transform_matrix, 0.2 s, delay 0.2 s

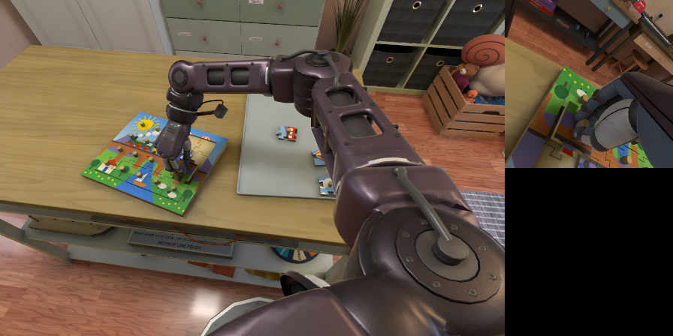R 488 -100 51, 0 1 -100, -44 90 1, 5, tips 13 30 104, 20 47 105, 6 47 105, -8 35 50, -18 34 45. Base. Head -34 55. Camera 111 -43 531, 47 -32 -82, -57 -82 0
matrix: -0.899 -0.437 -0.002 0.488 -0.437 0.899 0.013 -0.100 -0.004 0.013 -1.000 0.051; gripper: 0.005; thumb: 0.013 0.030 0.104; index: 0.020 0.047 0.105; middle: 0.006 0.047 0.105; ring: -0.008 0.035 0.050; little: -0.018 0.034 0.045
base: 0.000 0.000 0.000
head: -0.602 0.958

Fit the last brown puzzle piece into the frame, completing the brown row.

matrix: -0.899 -0.437 -0.002 0.488 -0.437 0.899 0.013 -0.100 -0.004 0.012 -1.000 0.036; gripper: 0.000; thumb: 0.014 0.036 0.102; index: 0.019 0.044 0.104; middle: 0.005 0.043 0.104; little: -0.018 0.034 0.046
